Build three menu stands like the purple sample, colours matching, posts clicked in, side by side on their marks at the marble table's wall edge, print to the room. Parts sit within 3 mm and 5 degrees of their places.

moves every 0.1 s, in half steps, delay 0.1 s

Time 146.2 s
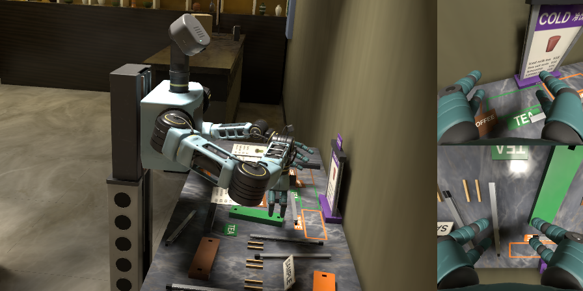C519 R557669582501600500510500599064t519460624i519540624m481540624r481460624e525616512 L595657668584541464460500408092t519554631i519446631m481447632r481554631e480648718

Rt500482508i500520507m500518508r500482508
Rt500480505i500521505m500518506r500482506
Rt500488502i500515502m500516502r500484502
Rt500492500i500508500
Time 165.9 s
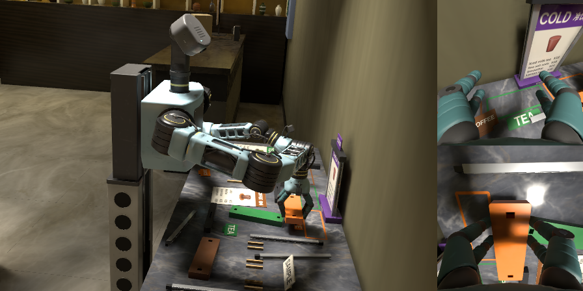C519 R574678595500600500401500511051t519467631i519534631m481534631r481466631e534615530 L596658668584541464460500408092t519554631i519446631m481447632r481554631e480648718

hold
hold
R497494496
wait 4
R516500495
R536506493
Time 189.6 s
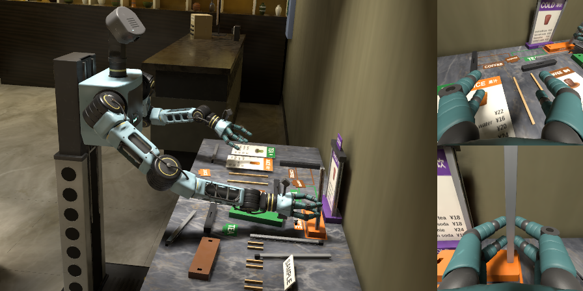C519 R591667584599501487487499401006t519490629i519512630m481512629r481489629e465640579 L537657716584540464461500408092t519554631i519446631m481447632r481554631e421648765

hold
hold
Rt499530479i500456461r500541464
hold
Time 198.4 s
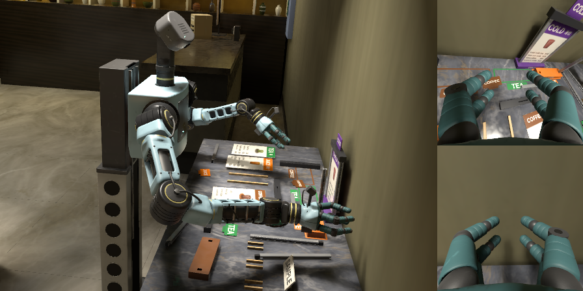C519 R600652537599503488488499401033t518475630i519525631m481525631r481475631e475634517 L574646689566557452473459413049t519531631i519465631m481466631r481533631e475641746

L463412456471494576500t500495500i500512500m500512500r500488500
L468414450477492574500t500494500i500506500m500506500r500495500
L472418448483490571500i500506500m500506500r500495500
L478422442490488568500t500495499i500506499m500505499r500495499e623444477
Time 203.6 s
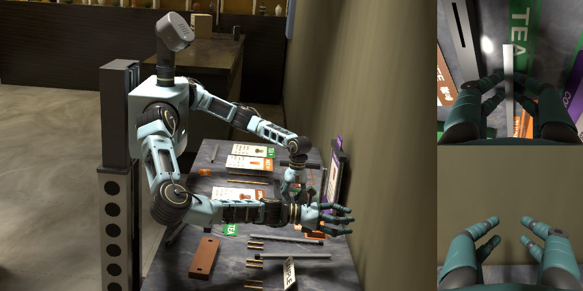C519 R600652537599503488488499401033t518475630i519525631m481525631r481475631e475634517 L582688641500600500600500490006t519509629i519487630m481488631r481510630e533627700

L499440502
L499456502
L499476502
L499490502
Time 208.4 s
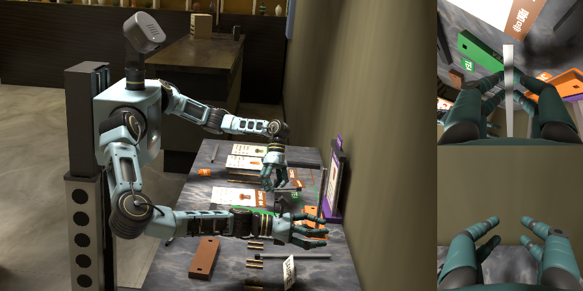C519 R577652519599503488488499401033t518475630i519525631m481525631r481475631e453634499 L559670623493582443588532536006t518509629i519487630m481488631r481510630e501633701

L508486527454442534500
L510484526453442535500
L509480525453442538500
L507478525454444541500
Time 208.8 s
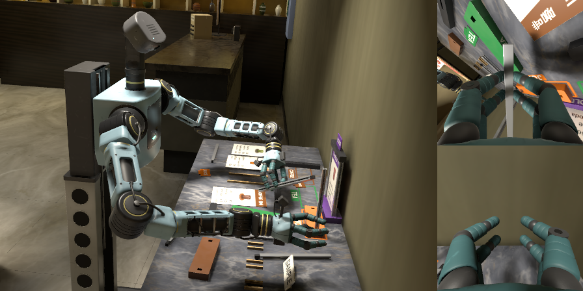C519 R577652519599503488488499401033t518475630i519525631m481525631r481475631e453634499 L561667626501564423565558549006t518509629i519487630m481488631r481510630e493638708

L508476523455446543500
L508474518454450545500
L508472514453452547500
L507472508452456549500
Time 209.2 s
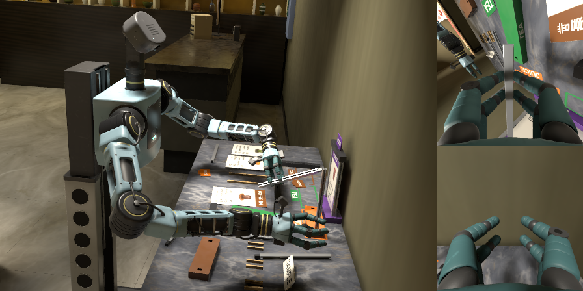C519 R577652519599503488488499401033t518475630i519525631m481525631r481475631e453634499 L562663629512546412534581547006t518509629i519487630m481488631r481510630e486642712

L507472504451458550500
L507472499450460552500
L509472496449462554500
L510470490449464554500e473530487
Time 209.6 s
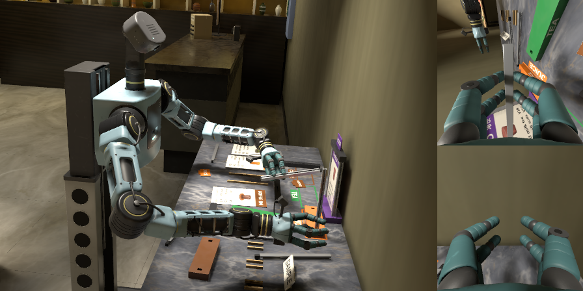C519 R577652519599503488488499401033t518475630i519525631m481525631r481475631e453634499 L564659629524527407500596528006t518509629i519487630m481488631r481510630e481645713

L512470486447466553500
L517470482447468553500
L520472477446470552500
L524470474443470553500t500471482i500546458m500547455
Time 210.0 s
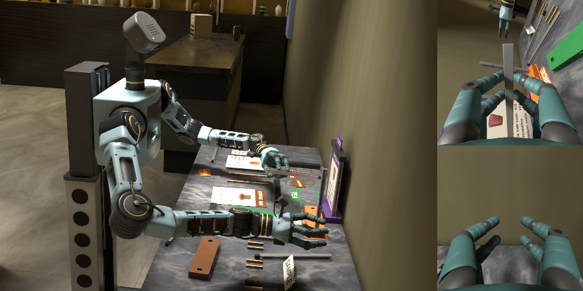C519 R577652519599503488488499401033t518475630i519525631m481525631r481475631e453634499 L567654627536509407469595498006t518509629i519487630m481488631r481510630e478650710

L527470472443470553500
L531472469442470550500
L536472468442468550500
L543472469443466548500
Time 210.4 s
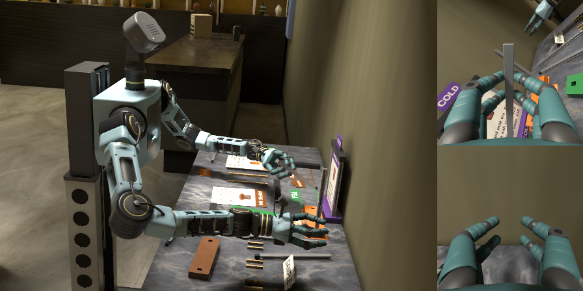C519 R577652519599503488488499401033t518475630i519525631m481525631r481475631e453634499 L572649623550494414447577464006t518510630i519488630m481488631r481510630e477654705

L547472469444464547500
L552474472445460545500
L555476476446456543500
L556480481449450542500
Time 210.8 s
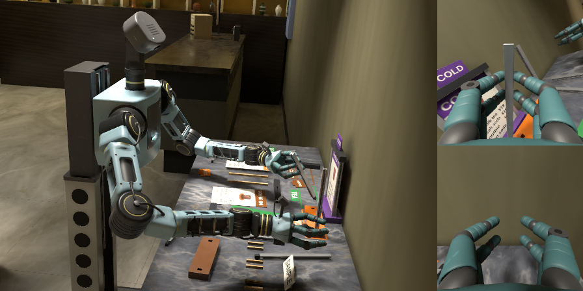C519 R577652519599503488488499401033t518475630i519525631m481525631r481475631e453634499 L580645618568485429441546434006t518510630i519488630m481488631r481510630e478657697

L557482488454446541500e517516425
L556486499460440539500
L550492510468438537500
L537496516475442532500
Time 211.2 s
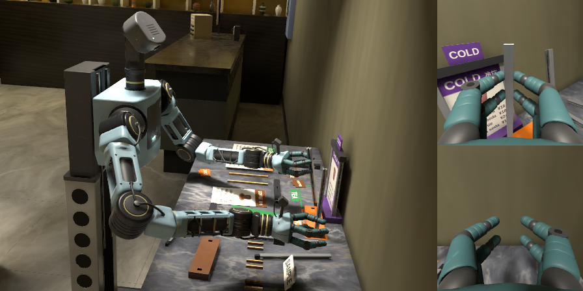C519 R577652519599503488488499401033t518475630i519525631m481525631r481475631e453634499 L590642617589488455457515411006t518510630i519488630m481488631r481510630e480659685

L525498521484450525500
L514498520490460517500
L507498516495472513500
L503498511498482508500
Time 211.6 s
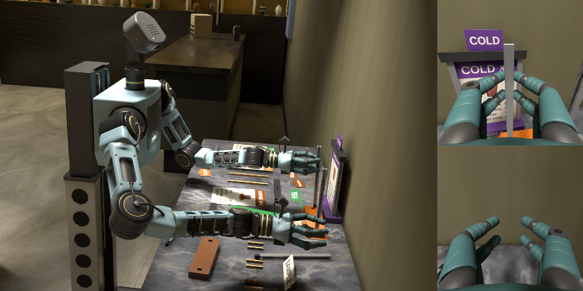C519 R577652519599503488488499401033t518475630i519525631m481525631r481475631e453634499 L595643620598498480480501402006t518510630i519488630m481488631r481510630e480661673

L501498507
hold
hold
hold
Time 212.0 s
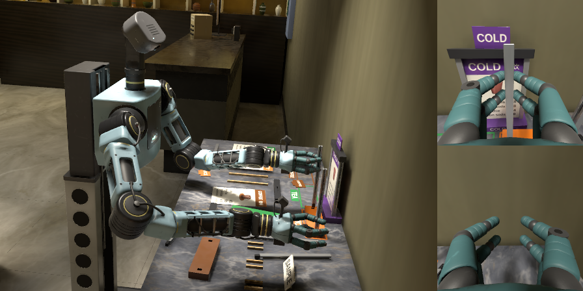C519 R577652519599503488488499401033t518475630i519525631m481525631r481475631e453634499 L595643621599500486486500401006t518510630i519488630m481488631r481510630e480661671

hold
hold
hold
hold
L498496503
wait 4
L500502504501498498500
L499506506
L499510506
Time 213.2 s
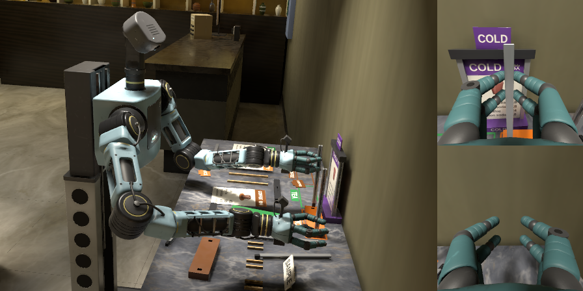C519 R577652519599503488488499401033t518475630i519525631m481525631r481475631e453634499 L596643622599500487487501401006t518510630i519488630m481488631r481510630e480661671

L499512506
L498514503t500471483m500547454r500455458
L498514503
L497512501
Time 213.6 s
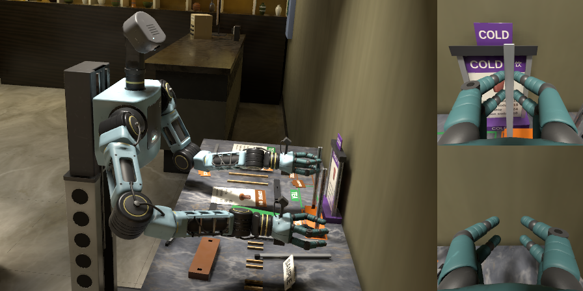C519 R577652519599503488488499401033t518475630i519525631m481525631r481475631e453634499 L596645622599500487487501401006t518510630i519488630m481488631r481510630e479661671

L499512502
L499512502
L499512502
L499512502e501500503
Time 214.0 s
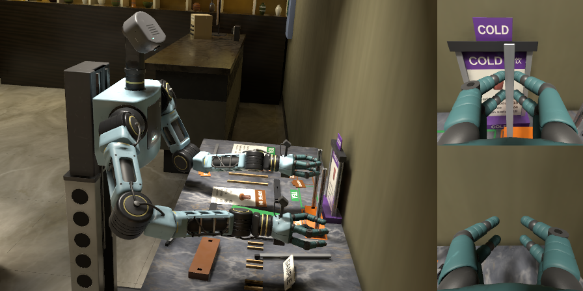C519 R577652519599503488488499401033t518475630i519525631m481525631r481475631e453634499 L596647622599500487487501401006t518510630i519488630m481488631r481510630e478662670

L498512503
hold
hold
L499498502
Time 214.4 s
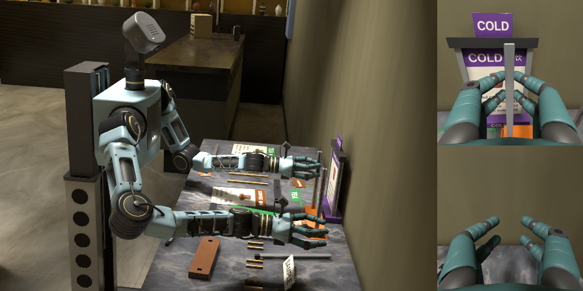C519 R577652519599503488488499401033t518475630i519525631m481525631r481475631e453634499 L596648622599499487487501401006t518510630i519488630m481488631r481510630e478662671

L499498502
hold
hold
hold
hold
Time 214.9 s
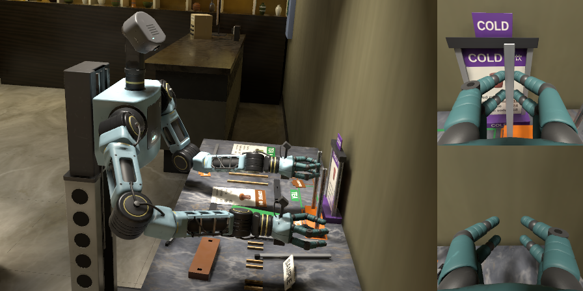C519 R577652519599503488488499401033t518475630i519525631m481525631r481475631e453634499 L596648622599500487487501401006t518510630i519488630m481488631r481510630e478662671

L499502502
L499506502
L499510502
L498514503
L498518503
L501522503
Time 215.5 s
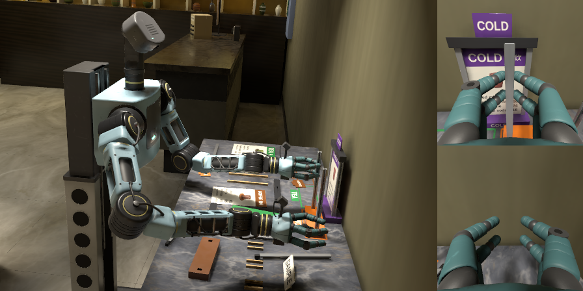C519 R577652519599503488488499401033t518475630i519525631m481525631r481475631e453634499 L595649622599499487487501401006t519510630i519488630m481488631r481510630e478662670

L501522503
Lt500468476i500545460m500546458r500455459
L503522504501500503500
hold
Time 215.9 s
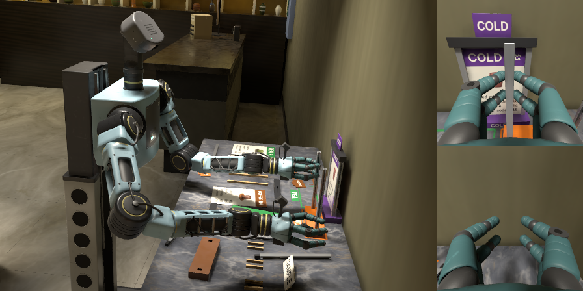C519 R577652519599502488488499401033t518475630i519525631m481525631r481475631e453634499 L595649622599498487487501401006t519510630i519488630m481488631r481510630e477662670

hold
hold
hold
L497514505
L497508505
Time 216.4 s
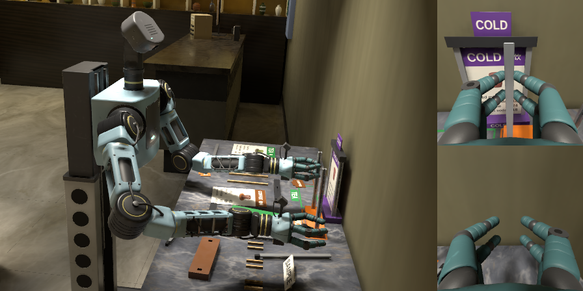C519 R577652519599503488488499401033t518475630i519525631m481525631r481475631e453634499 L596649622599499487487501401006t519510630i519488630m481488631r481510630e478662670

L497502505
L497498505
L497496505
L495494504
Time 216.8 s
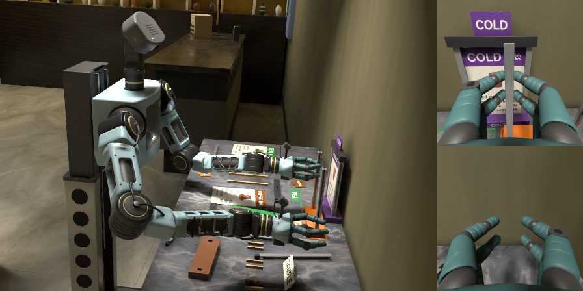C519 R577652519599503488488499401033t518475630i519525631m481525631r481475631e453634499 L596649622599500487487501401006t519510629i519488630m481488631r481510630e478662670

L494494506
L493494505
hold
hold
